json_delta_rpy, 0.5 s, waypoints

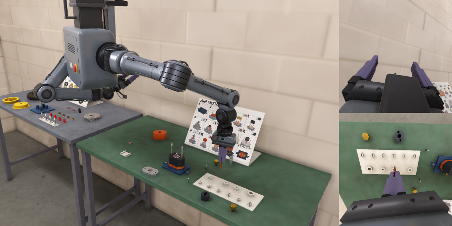R 392 -572 1012, 1 -1 -100, -53 85 -1, 2. L 328 233 1245, 86 0 51, 0 -100 0, 94. Base. Camera -401 -1396 1640, 49 80 -35, 85 -52 2

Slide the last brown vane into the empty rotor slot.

{"right": {"position": {"x": -45.2, "y": 191.4, "z": 52.1}, "rotation": {"roll": 0.4, "pitch": 0.6, "yaw": 14.4}, "grip": 0.01}, "left": {"position": {"x": -0.1, "y": 0.1, "z": 1.0}, "rotation": {"roll": 0.0, "pitch": 0.1, "yaw": 0.1}}, "base": {"forward": 0.1, "left": 0.0, "turn_left": 0.0}}
